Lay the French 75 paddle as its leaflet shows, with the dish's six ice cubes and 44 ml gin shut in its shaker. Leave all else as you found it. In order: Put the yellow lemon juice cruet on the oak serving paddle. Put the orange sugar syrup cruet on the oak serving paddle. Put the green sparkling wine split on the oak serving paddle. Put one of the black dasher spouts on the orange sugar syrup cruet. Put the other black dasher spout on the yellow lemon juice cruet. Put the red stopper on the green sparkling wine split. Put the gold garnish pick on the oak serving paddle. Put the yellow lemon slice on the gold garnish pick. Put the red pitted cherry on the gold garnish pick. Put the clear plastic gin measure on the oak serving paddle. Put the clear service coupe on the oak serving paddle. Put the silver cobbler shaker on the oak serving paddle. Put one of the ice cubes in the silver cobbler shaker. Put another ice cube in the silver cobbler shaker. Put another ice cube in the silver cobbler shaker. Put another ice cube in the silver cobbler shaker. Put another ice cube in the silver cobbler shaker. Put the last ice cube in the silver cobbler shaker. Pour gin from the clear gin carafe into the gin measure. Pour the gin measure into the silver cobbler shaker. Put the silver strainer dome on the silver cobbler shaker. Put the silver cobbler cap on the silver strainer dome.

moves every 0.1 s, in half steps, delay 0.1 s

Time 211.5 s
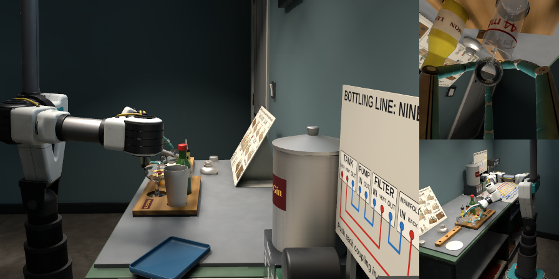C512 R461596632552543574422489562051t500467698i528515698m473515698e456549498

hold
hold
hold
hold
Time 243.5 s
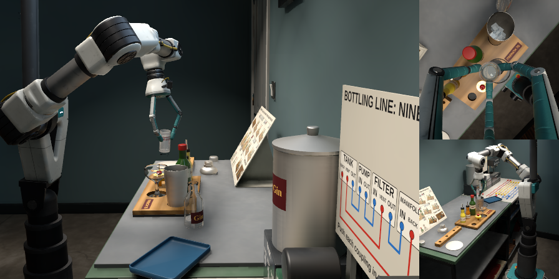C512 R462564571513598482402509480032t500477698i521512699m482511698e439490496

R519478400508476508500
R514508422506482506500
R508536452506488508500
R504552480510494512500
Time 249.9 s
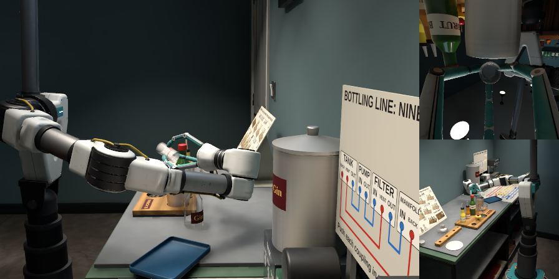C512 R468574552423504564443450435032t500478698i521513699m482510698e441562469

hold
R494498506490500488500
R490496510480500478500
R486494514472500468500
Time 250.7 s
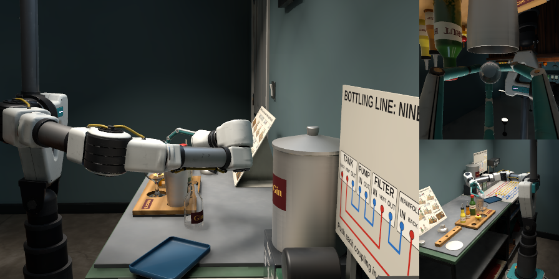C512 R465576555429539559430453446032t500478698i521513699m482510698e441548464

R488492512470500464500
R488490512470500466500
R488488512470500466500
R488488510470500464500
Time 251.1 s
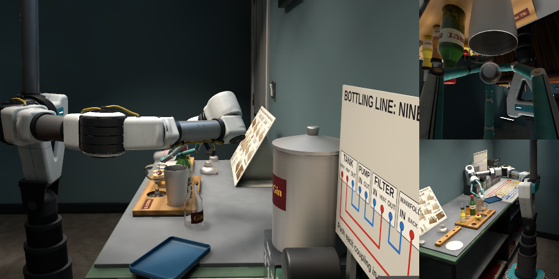C512 R464576556440563549421460454032t500478698i521513699m482510698e440538463

R488488510470500464500
R488486510470500464500
R488484510470502466500
R488484510468500466500
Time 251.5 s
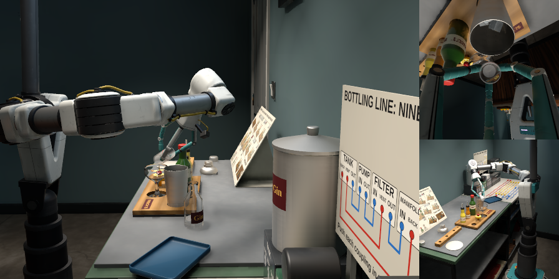C512 R463576556456582536413471461032t500478698i521513699m482510698e439527463

R488484510468500466500
R490484510470500464500e494432520
R492484508470500464500
R492482506470500464500
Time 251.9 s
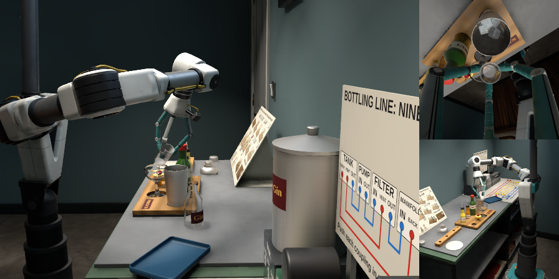C512 R463574557476595519408483465032t500478698i521513699m482510698e438515466

R494482506470500466500
R496480506470500466500
R494474506470500468500
R494454508476500474500
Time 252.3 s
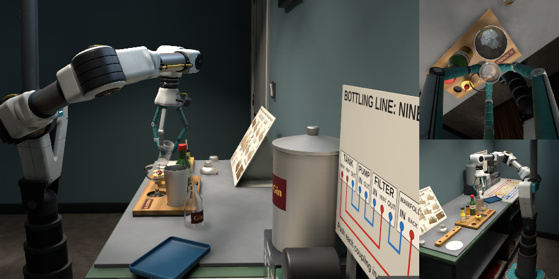C512 R464571556496600501406497467032t500478698i521513699m482510698e437504473

R492438516484502482500
R490446548488510488500
R481468584490520492500
R475494616488526494500e525456620
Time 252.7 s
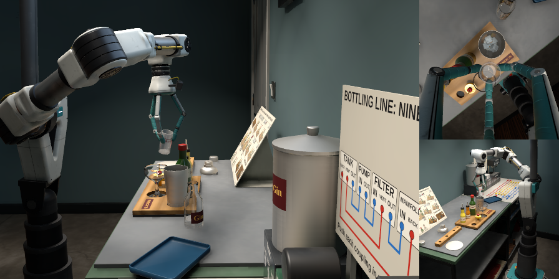C512 R463563562505599491404503472032t500478698i521513699m482510698e438495483

R473510630488530492500
R471526632488530492500
R473538630488532490500
R475552624488532492500
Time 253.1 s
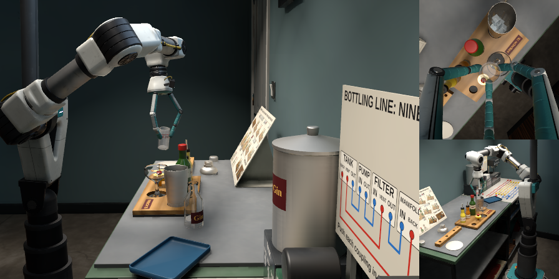C512 R459566585507598482401506490032t500478698i521513699m482510698e442489510

R475564618488532492500
R475570616490532492500
R477574610490530490500
R479578598490526492500
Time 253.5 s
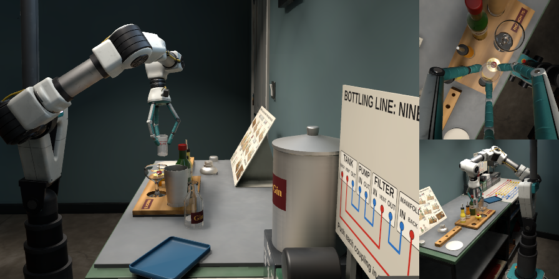C512 R455578605507596473401510510032t500478698i521513699m482510698e443493537

R482580578492522492500
R488580554496514494500
R492578532498508496500e502538548
R496572516500504498500
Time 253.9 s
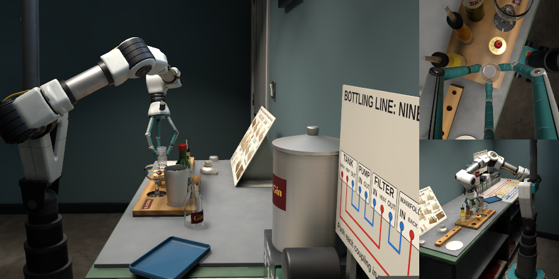C512 R453593616507594468403514520032t500478698i520513699m482510698e443501553

R496564506
R496542502
hold
hold
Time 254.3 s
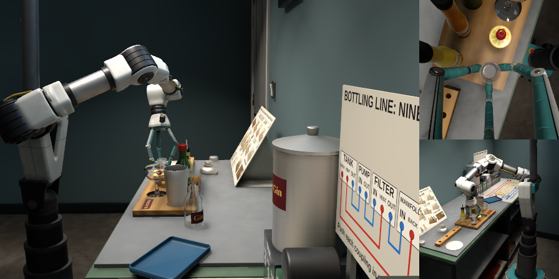C512 R453602617507594468403515521032t500478698i520513699m482510698e444505555

R498498498
hold
Ri474482489m526487490
hold
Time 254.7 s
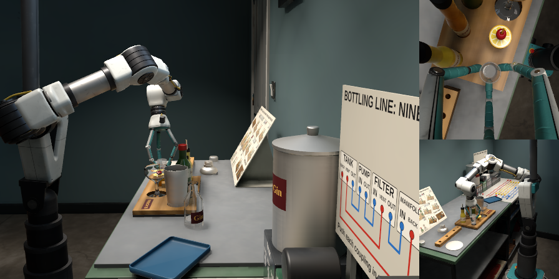C512 R453602616507595468403515521032t500478698i521513699m482511698e444504555

hold
R500496498
hold
hold
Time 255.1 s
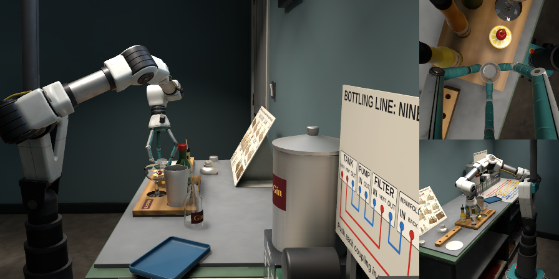C512 R453602616507595468403515521032t500478698i521512699m482511698e444504555

R498498500
Ri473483489m525485490
hold
R498502500498500500500
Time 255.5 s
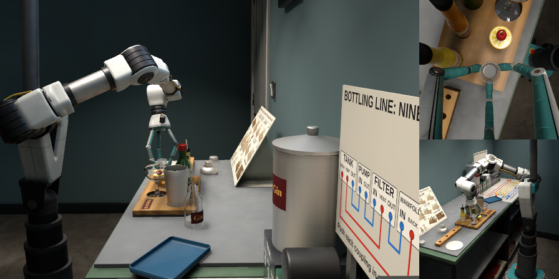C512 R453602616507595468403515521032t500478698i521513699m482511698e444504555

R496506502496500498500
R496510502494500498500
R496510502
R498510502498500498500
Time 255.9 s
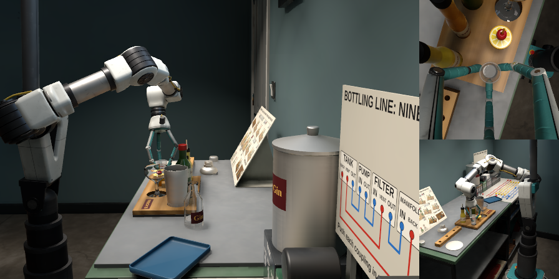C512 R453604616508594466403516520032t500478698i521513699m482511698e443505557

R498510500
R498512500
R498512500
R498512500
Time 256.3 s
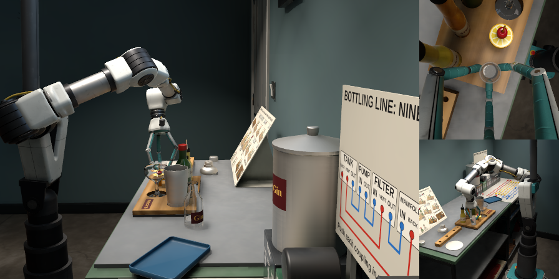C512 R453606616509593466403516520032t500478698i521513699m482511698e444506558

R498510500
R498508500
hold
hold
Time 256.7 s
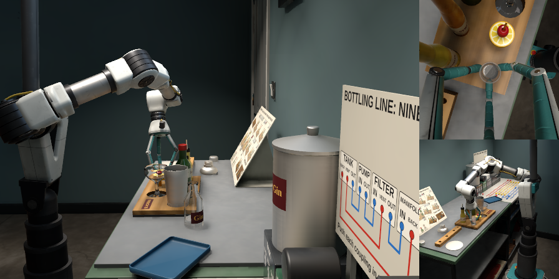C512 R453607616509594466403516520032t500478698i521513699m482511698e444507558

hold
hold
hold
Rt500516495i478487492m520488492
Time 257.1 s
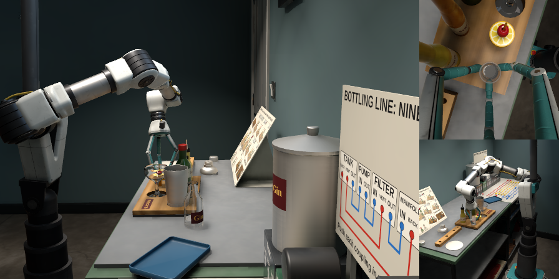C512 R453607616509594466403516520032t500478698i521513699m482511698e444507558

Rt500506499i491495498m508495498
Rt500499500i501500500m499500500
Rt500499500i501500500m499501500
Rt500499500i501501500m499501500
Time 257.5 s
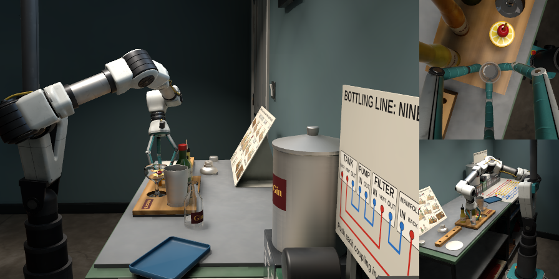C512 R453607616509594466403516520036t500476698i523514699m480512699e444507558

R498500500t500498500i501501500m499501500
Rt500495500i504502500m495503500
Rt500493500i505502500m493504500
Rt500495501m494503501
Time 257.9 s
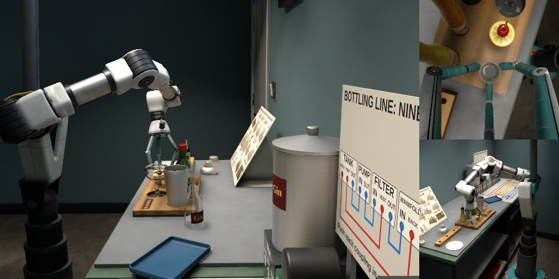C512 R453608616509594466403516520046t500471698i526516699m475514699e444507558

hold
R498494500
R498472500
R498446500
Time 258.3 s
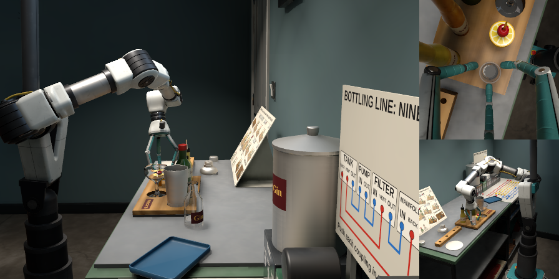C512 R453606616509594466403516520051t500468699i528516699m472516700e444507558

R498418500t500499500
R498408500
R498424500
R498452500
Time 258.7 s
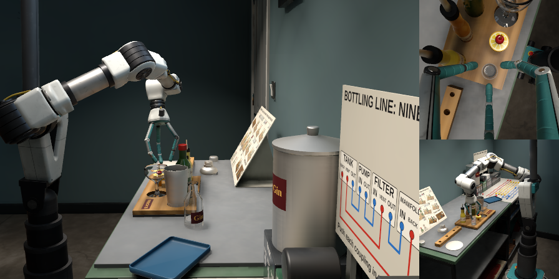C512 R453592616509594466403517520052t500467699i528516699m472516700e441500555

R498478500
R498490502
hold
hold
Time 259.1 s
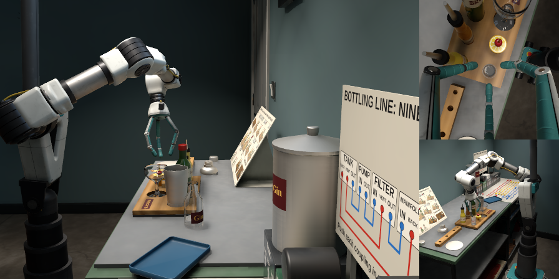C512 R453590616509594466403516520052t500467699i528516699m472516700e441499555

hold
hold
B500505500
B500514500
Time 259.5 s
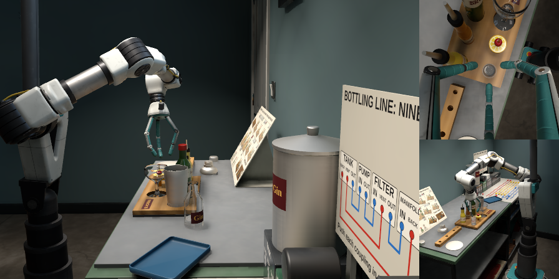C512 R453589616509594466403516520052t500467699i528516699m472516700e441499556

B500525500
B500535500
B500544500
B500552501
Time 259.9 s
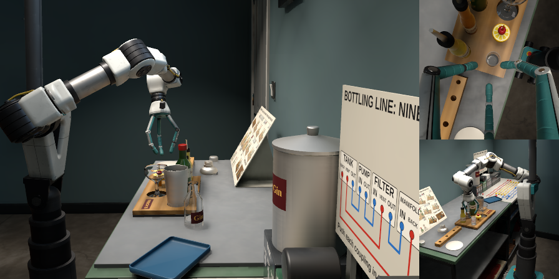C512 R453590630509594466403516520052t500467699i528516699m472516700e441499571

B500558501
B500563500
B500566500
B499567501
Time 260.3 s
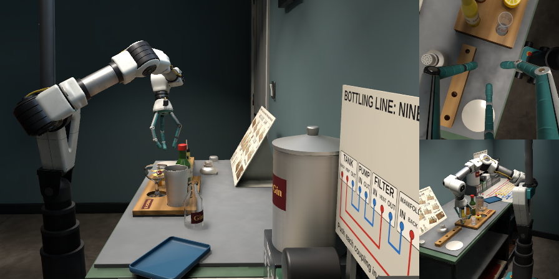C512 R453590658509594466403516520052t500467699i528516699m472516700e441499598

B499567501
B500566501
B500563500
B500558500
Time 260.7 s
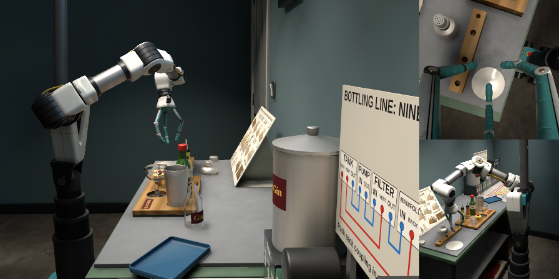C512 R454590687509593466403517520052t500467699i528516699m472516700e442499625

B500552501
B500544501
B500535500
B500525500
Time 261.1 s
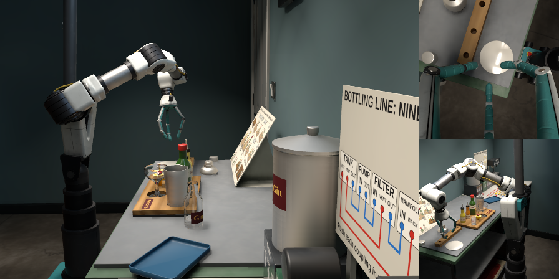C512 R454590707509593465403517520052t500467699i528516699m472516700e442499644

B500514500
hold
hold
hold
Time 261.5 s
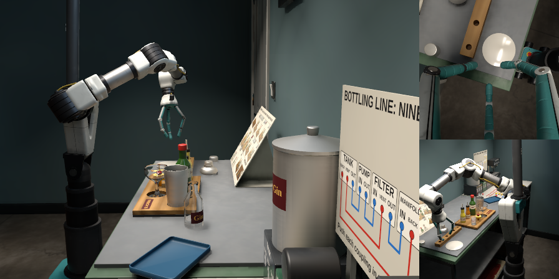C512 R454590709509594466403517520052t500467699i528516699m472516700e442498647

hold
hold
hold
hold
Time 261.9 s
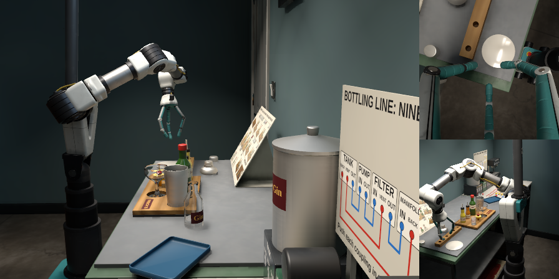C512 R454590709509594466403516520052t500467699i528516699m472516700e442499648

hold
hold
R516500476504504500500t500498500i502501500m498501500
R536500452508508500500
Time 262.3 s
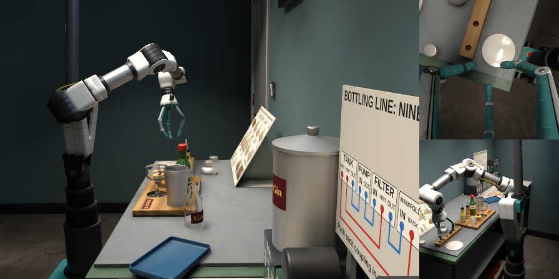C512 R454590709509594466403516520053t500467699i529516699m472516700e442499647

R558502424514514502500i501501500
R569502408516516502500
R575504400518518502500
R575504398518518500500
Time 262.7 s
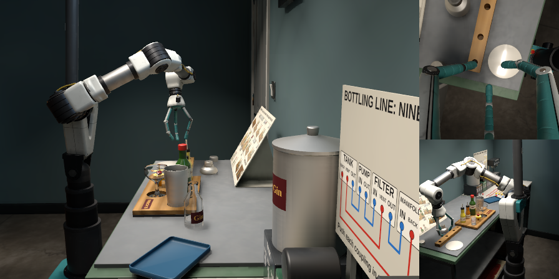C512 R466591695505597474406513530056t500466699i530517699m471517700e448498628

R575504398518518500500
R577504400518518500500
R575504402518518502500
R575504402518518502500
